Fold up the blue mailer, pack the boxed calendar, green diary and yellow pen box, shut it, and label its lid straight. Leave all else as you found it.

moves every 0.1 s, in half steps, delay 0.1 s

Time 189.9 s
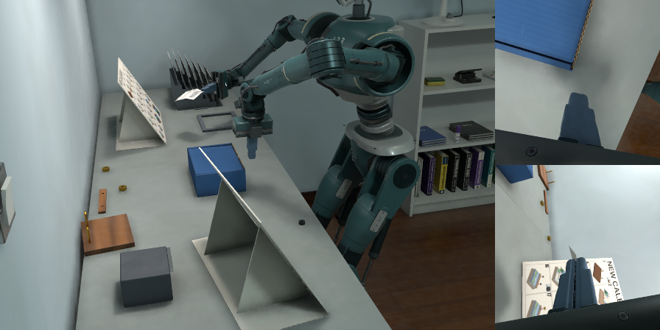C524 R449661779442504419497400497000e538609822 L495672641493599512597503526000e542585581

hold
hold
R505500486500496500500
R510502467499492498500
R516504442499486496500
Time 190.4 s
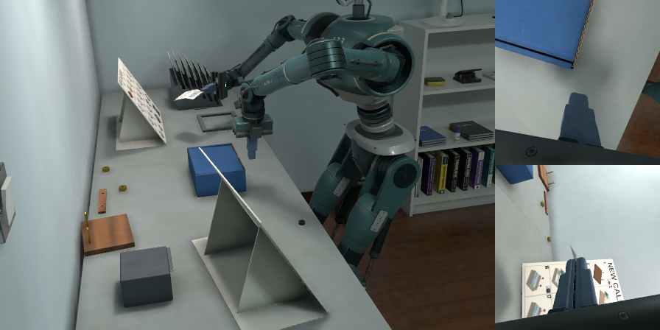C524 R450661777443504418497400497000e538609822 L495672641493599512596503526000e542585581

R522504423499480496500
R528504408499476496500 L494500502
R530506401499476496500 L486500505
R530506401498476494500 L479500509500502500500
R530506401498474494500 L470498513
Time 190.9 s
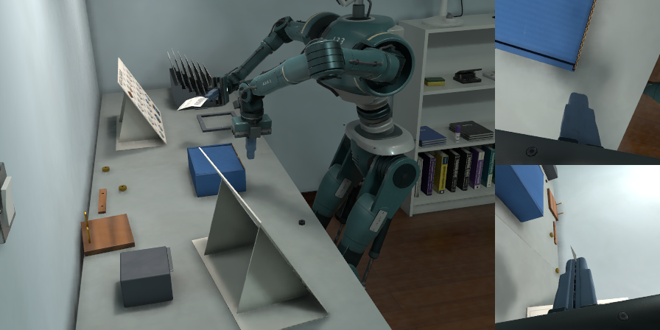C524 R456662756459505409494400498000e534610820 L494672641493599512596503526000e541586582

R530506401499474496500 L458498517500502500500
R532506400499474496500e459508479 L450500520500502500500
R530506401498474494500 L444500523500504500500
R526506402498474494500 L443500524
R526510402498474494500 L443500524501502502500
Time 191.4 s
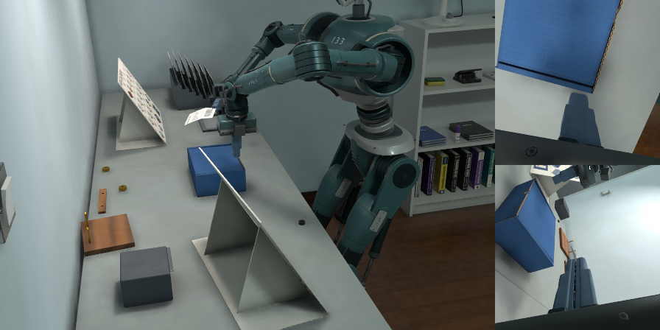C524 R465663728483504402489401498000e523614815 L482672646494599512597503523000e533588589

R526510402499476496500 L443498524501504502500e467510543
R523510402499476496500 L444498523
R523510405499476496500e438516439 L449500522498502501500
R521510409499476496500 L456500518
R518508418499480496500 L465498514501502502500
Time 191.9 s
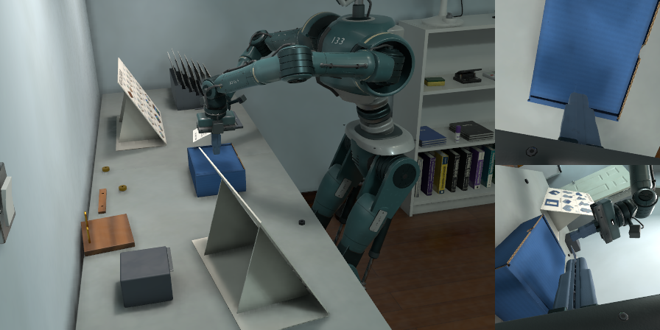C524 R472666701507503400485401496000e507619801 L466672653494599513598503521000e525592601

R515508441499486496500 L474498509
R509504463499490498500 L484500505
R504502482 L492500503
L498500501
hold
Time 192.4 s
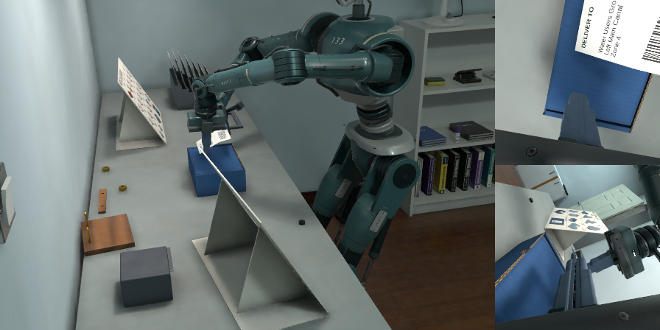C524 R475668686520501402483402495000e499623790 L460672655494599513598503520000e522595605

hold
hold
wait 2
R500498497
hold
R500500500
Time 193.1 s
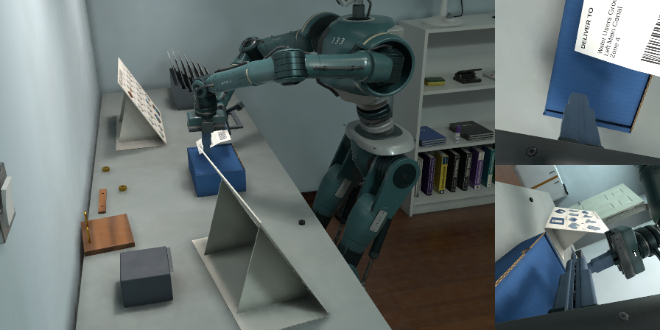C524 R475668686520502402484401495000e499623790 L460671655494599513598504520000e522595605

hold
hold
R500508500500500497500
R500516497502500496500
R499526496502500493500
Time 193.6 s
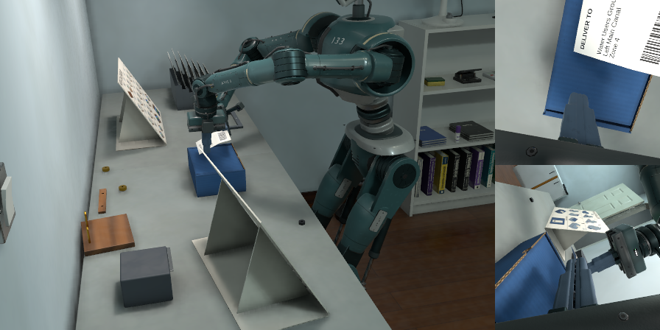C524 R475669686520502402482402495000e499623790 L460671655494599513598504520000e522595605

R498532497503500490500 L500500503
R499530498503500488500 L497504510
R500526500503500485500 L493506520
R498522501502500483500 L487510535
R500520500503500485500 L483512543
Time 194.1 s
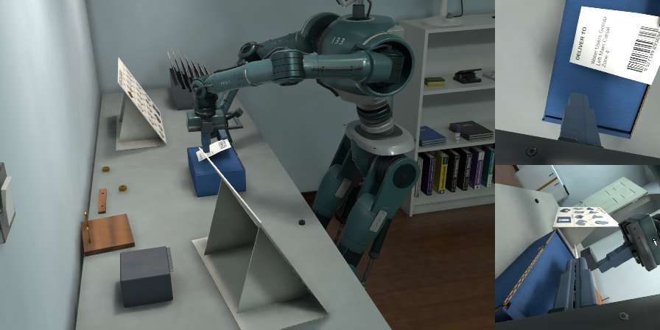C524 R475676685520502402471405492000e498627787 L459672658494599513598504520000e521595607

R500518500503500488500 L485510537
R500512500501500492500 L491506524e487502530
R500506500 L495502514
L498500504
hold
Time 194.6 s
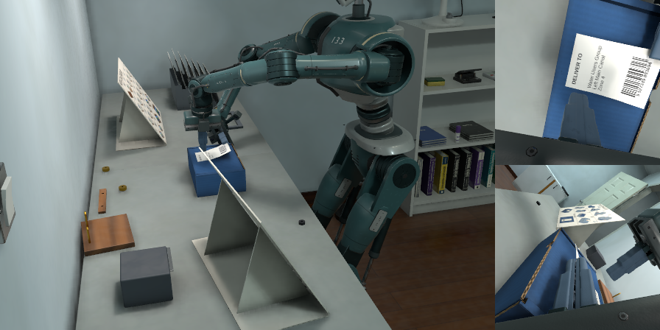C524 R475680686520502402464407491000e498629785 L456674666494599513598504520000e518598615

hold
L495508516
L493518533
L491528544499502498500
L490532543
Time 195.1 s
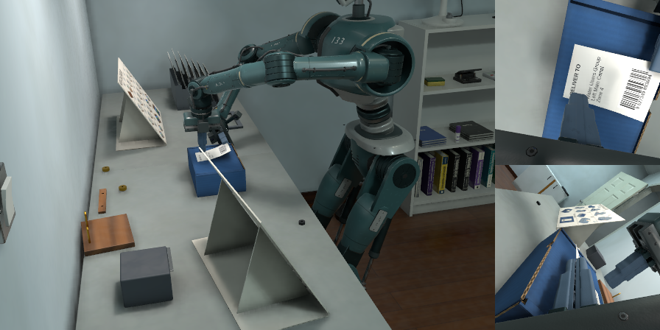C524 R475680685520502402464407491000e498629785 L455677670494599513598503520000e516599619

L493530528
L499526508
L501522502
L500516500
hold
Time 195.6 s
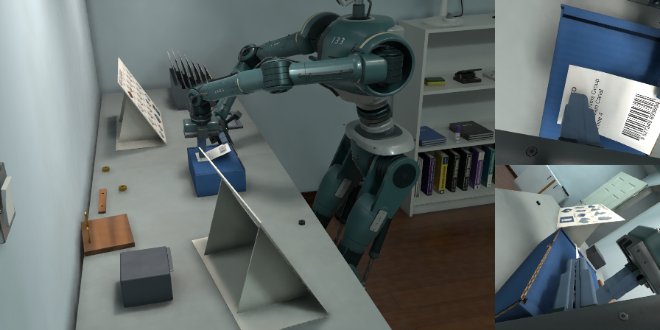C524 R475680685520502402464407491000e498629785 L454684675494599513598503519000e515606626

R500500500500500500512
R500496500
R500494503
R501496502
R502498503
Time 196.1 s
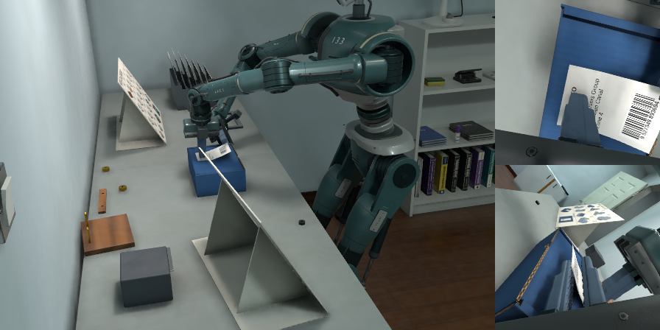C524 R475679685520502402464407491012e498628785 L454684675494599513598503519000e515606626

R497498510
R495498519
R492494536503502500500e506482521
R493490550505506504500e514470537 L503506500
R499482564509512508500 L510494503
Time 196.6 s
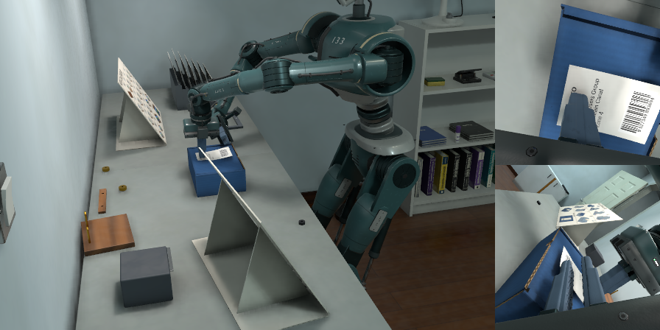C524 R474677691519503402464407490012e499626788 L454684675494599513598503519000e515606626

R503474576513518510518 L522482506500500500500
R507466585517522515500 L539484508e506464478
R508464587518524517500 L552500508
R509466581518522517500 L534516504
R507470572517520515500 L511524501
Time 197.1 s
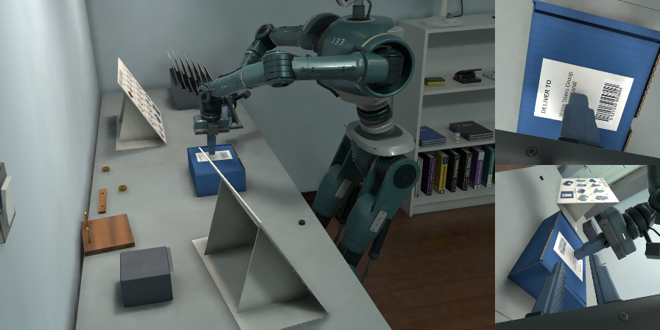C524 R475669714498519402474405483030e515614809 L463682677494599513598504519000e516600621

R504480555513516510500 L503518500
R501488534508510507500 L503506500
R499494516 L510494503
L522482506
L539484508
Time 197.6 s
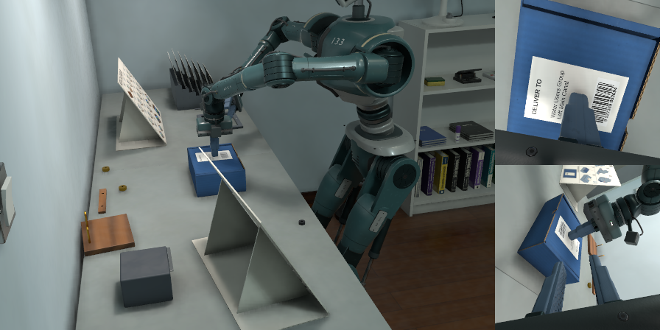C524 R476665724486526404479405477030e531609819 L465683677494599513598503519000e516600620

L550502510
L534518504
L511524501
L501516502e498502507
hold
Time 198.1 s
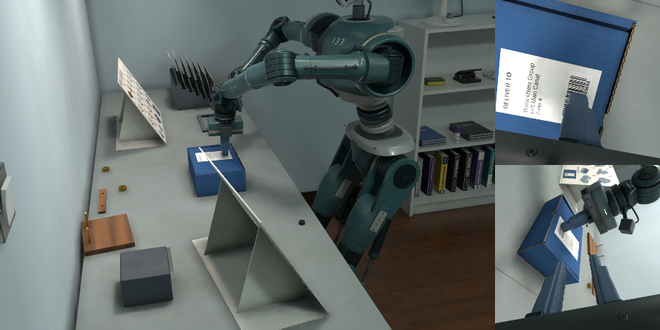C524 R476665724486526404479405477030e530609819 L473684679494599513598504519000e517598617

hold
L500510500500500500500
hold
hold
L500500500
L500486500
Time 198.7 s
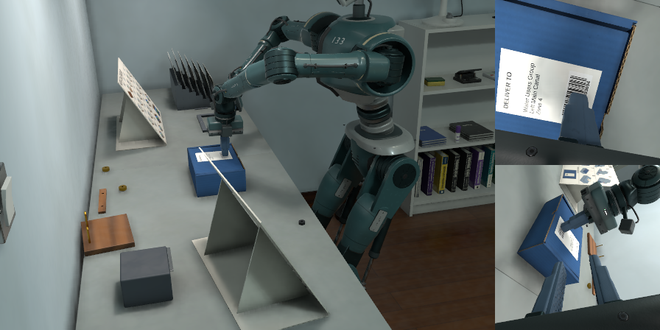C524 R476665724486526404479405477030e530609819 L473684679494599513598504519000e517597618

L502466493
L505450481504500502540
L511450461507500502540
R500500500 L516454442510500503540
L520460427510502503540e545474418
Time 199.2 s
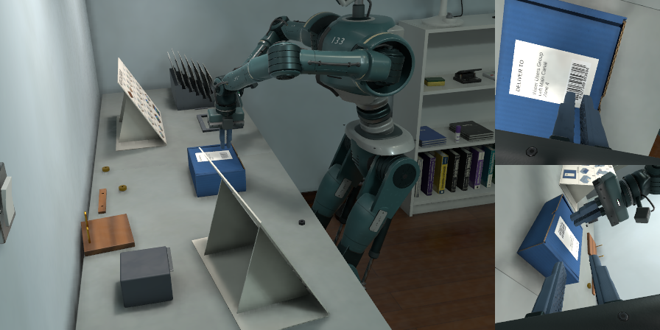C524 R476665724486526404479405477030e530609819 L474675674493599515598504520013e520592610

L522464420511502504540e554480413
L524468419512500503540e562488413
L525468418512500503540e565498417
L522470423511502504500e567502426
L519474433510502503500e561504441
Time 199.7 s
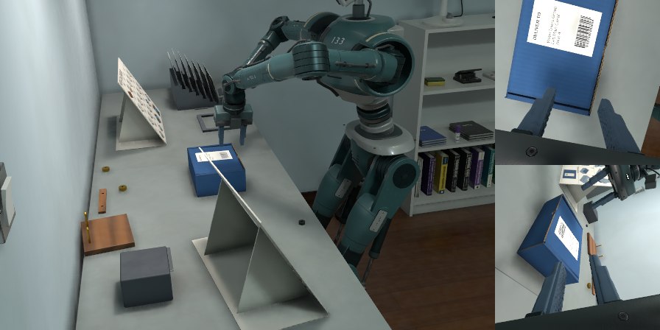C524 R476665724486526404479405477030e530609819 L480665653489596526598506520058e536588587

L515480451508500501500e547502459
L508486468506500501500
L503494485
hold
hold
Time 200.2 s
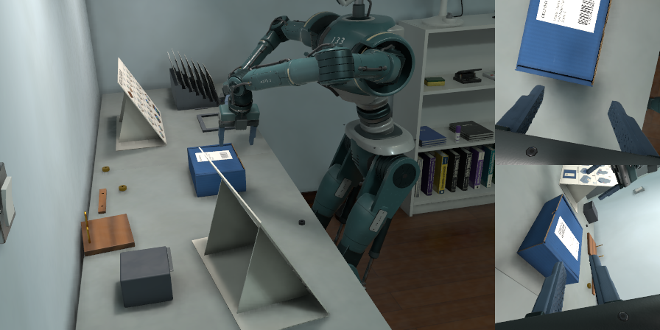C524 R476665724486526404479405477030e530609819 L484660640487594532598507519080e547588576

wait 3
L502500499
hold
L500500500
hold
hold
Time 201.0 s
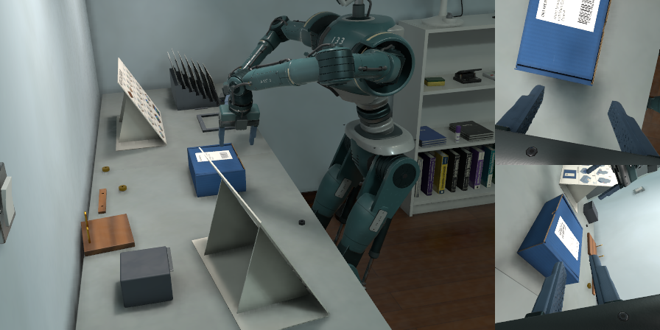C524 R476665724486526404479405477030e530609819 L484660640487594532598507519080e547588576

hold
hold
hold
hold
hold
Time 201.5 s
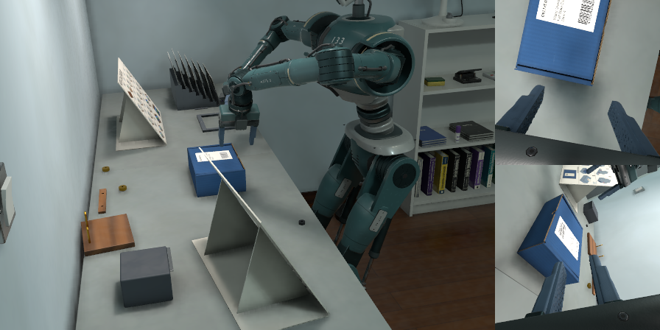C524 R476665724486526404479405477030e530609819 L484660640487594532598507519080e547588576

done
